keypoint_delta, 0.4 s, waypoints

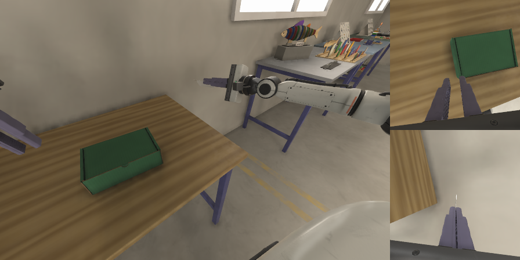R 52 239 626, -72 18 67, 15 -90 40, 0. L -373 229 233, 7 97 23, 86 -17 48, 20. Base. Camera 461, 0 63 78, 100 0 0

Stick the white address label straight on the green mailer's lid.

R498499500500504498501496501 L499500499500500500500500500 B500500441
